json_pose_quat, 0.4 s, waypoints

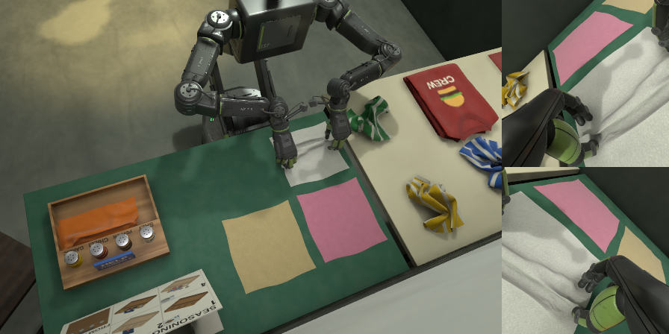R 512 -125 15, -1 0 -100, 100 7 -1, 30, tips 15 24 124, 24 69 125, 7 69 125, -10 40 66, -22 39 60. L 505 75 15, 0 0 -100, -100 7 0, 29, tips 15 -25 124, 24 -69 126, 6 -69 125, -10 -40 66, -21 -39 59. Base. Camera 998 -609 1216, -37 26 -89, 38 92 11
{"right": {"position": [0.512, -0.125, 0.015], "rotation": [0.003, -0.683, -0.731, 0.005], "gripper": 0.030, "thumb": [0.015, 0.024, 0.124], "index": [0.024, 0.069, 0.125], "middle": [0.007, 0.069, 0.125], "ring": [-0.010, 0.040, 0.066], "little": [-0.022, 0.039, 0.060]}, "left": {"position": [0.505, 0.075, 0.015], "rotation": [0.002, 0.682, -0.731, -0.001], "gripper": 0.029, "thumb": [0.015, -0.025, 0.124], "index": [0.024, -0.069, 0.126], "middle": [0.006, -0.069, 0.125], "ring": [-0.010, -0.040, 0.066], "little": [-0.021, -0.039, 0.059]}, "base": [0.000, 0.000, 0.000]}

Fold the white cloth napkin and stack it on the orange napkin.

{"right": {"position": [0.511, -0.125, 0.009], "rotation": [0.008, -0.682, -0.731, 0.011], "gripper": 0.021, "thumb": [0.015, 0.030, 0.124], "index": [0.024, 0.063, 0.125], "middle": [0.007, 0.068, 0.125], "ring": [-0.010, 0.041, 0.066], "little": [-0.021, 0.039, 0.060]}, "left": {"position": [0.504, 0.076, 0.010], "rotation": [0.005, 0.682, -0.731, -0.007], "gripper": 0.018, "thumb": [0.015, -0.032, 0.124], "index": [0.024, -0.067, 0.126], "middle": [0.006, -0.060, 0.125]}}
